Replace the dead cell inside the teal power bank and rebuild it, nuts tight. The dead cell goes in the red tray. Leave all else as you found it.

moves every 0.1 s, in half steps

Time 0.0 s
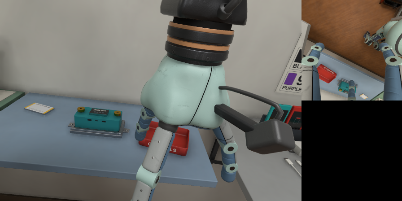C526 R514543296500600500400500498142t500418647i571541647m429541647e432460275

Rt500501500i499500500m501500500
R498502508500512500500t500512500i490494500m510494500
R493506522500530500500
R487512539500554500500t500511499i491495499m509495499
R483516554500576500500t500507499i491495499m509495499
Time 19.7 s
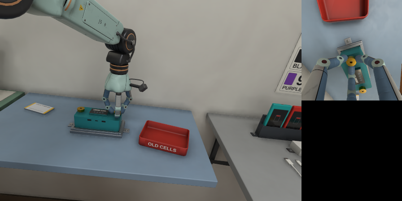C526 R482583397500600499425500434023t500479646i516510646m483509646e444495324

R500500500500600500500
R499500503500618500500
R499500503500618500500m499501500
R499502503500620500500i502501500m498501500
R501500502500620500500t500499500
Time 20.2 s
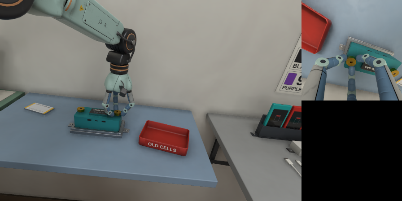C526 R482583398500600500405500531028t500477646i518511646m481511646e444495324

R500500500500618500500i502501500
R502500499500618500500i502500500
R503500501500620500500i501500501
R503500501500618500500i501500501
R500500500500620500500m499501500
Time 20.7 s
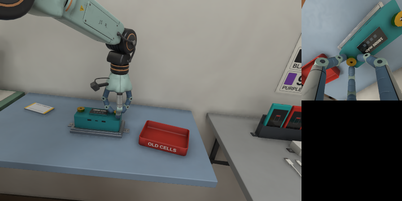C526 R482583398500600500476500597031t500476646i520512646m480511646e444495324

R500500500500618500500
R502500499500618500500
R502500499501620502500
R502500499501618502500
R502500499500620500500
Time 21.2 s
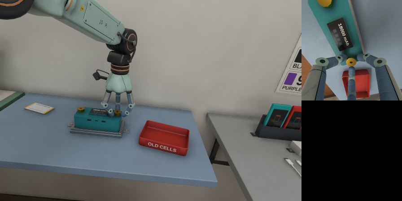C526 R482583398500600500583500556032t500476646i521512647m479512646e444495324

R499500498500620500500
R499500498500618500500
R499500498500620500500
R499500498500620500500
R499500498500618500500
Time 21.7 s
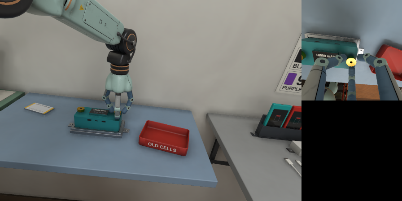C526 R482583397500600500592500460032t500476646i521512647m479512646e444494323

R500500500500620500500
R500500500500618500500i499499500
R497500499500620500500t500504500i495497500m503498500
R497500499500620500500
R498500501500588500500t500504501i495497500m504498501
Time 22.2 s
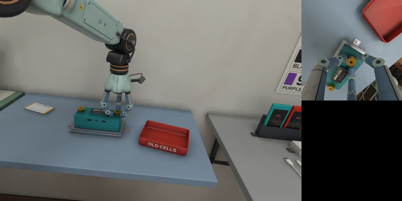C526 R482583397501600500493500400026t500479646i518510647m481511646e443494323

R500500500500540500500t500504500i496498499m504498500
Rt500499500i497498500m504498500
Rt500503498i496498498m503498498
Rt500507497i491495496m507496496
R500500500500470500500t500512495i487493493m511493494
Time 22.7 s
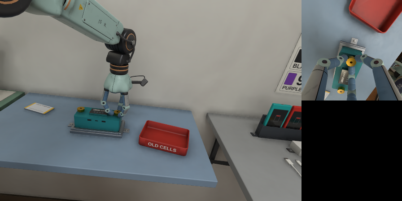C526 R482583397501600500478500402021t500480646i515509647m484509646e443494323

R500500500500422500500t500512495i486492493m512493494
R502500499500390500500
R502500499500380500500t500512495i487490492m513494493
R500500500500380500500m514494493
R500500500500380500500i488490492
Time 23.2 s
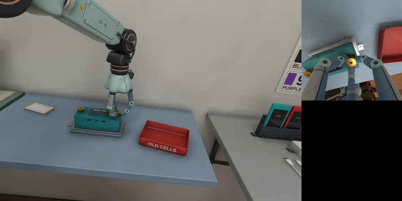C526 R482583397501600500564500423019t500481646i514509646m484508646e444494323

R501500502500382500500
R501498502500382500500
R500498500500382500500
R500500500500380500500
R500500500500380500500
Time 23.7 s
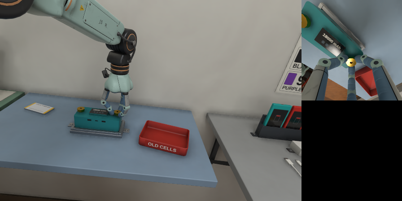C526 R482583397500600500594500534019t500481646i514509646m484509646e444494324

R500498500500382500500
R498500501500382500500i488489492
R498500501500380500500
R498498501500380500500
R498498501500382500500
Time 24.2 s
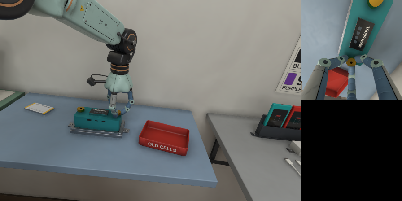C526 R482583398500600500522500598019t500481646i514509646m484509646e444495324

R500500500502380499500
R500500500502380499500
R500498500500382500500
R498500501500382500500
R499500498500382500500
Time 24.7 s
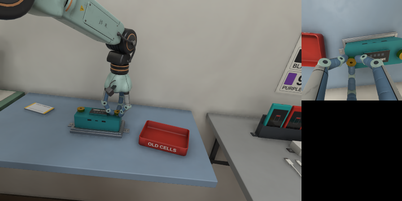C526 R482583398499600500422500562019t500481646i514509646m485509646e444495324

R499498498500380500500
R499500498500380500500t500512494i488488492m512494494
R499500498502382499500i488490492
R499498498502380499500t500506498i494494497m506497498
R499498498500382500500t500499500i500501500m499500500
